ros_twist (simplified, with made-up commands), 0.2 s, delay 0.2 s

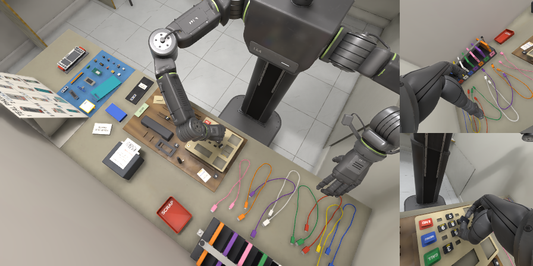R 432 -40 926, -16 -13 -98, -65 76 0, 5, tips 15 26 90, 15 50 92, 5 37 55, -8 35 49, -18 34 44. L 423 332 1130, 0 0 -100, -100 0 0, 81, tips 13 10 103, 18 -89 104, 3 -90 105, -11 -90 102, -24 -88 86. Base. Camera 711 111 1738, -28 -23 -93, -58 81 -3

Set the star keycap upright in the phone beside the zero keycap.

right_twist: {linear: {x: -0.045, y: 0.027, z: -0.079}, angular: {x: 0.01, y: -0.01, z: 1.32}}
right_gripper: {position: 0.000}
right_thumb: {thumb_x: 0.000, thumb_y: 0.000, thumb_z: 0.000}
right_index: {index_x: 0.000, index_y: 0.000, index_z: 0.000}
right_middle: {middle_x: 0.000, middle_y: 0.000, middle_z: 0.000}
right_ring: {ring_x: 0.000, ring_y: 0.000, ring_z: 0.000}
right_little: {little_x: 0.000, little_y: 0.000, little_z: 0.000}
left_twist: {linear: {x: 0.000, y: 0.000, z: 0.000}, angular: {x: 0.00, y: 0.00, z: 0.00}}
left_gripper: {position: 0.081}
left_thumb: {thumb_x: 0.000, thumb_y: 0.000, thumb_z: 0.000}
left_index: {index_x: 0.000, index_y: 0.000, index_z: 0.000}
left_middle: {middle_x: 0.000, middle_y: 0.000, middle_z: 0.000}
left_ring: {ring_x: 0.000, ring_y: 0.000, ring_z: 0.000}
left_little: {little_x: 0.000, little_y: 0.000, little_z: 0.000}
cmd_vel: {linear: {x: 0.000, y: 0.000}, angular: {z: 0.00}}
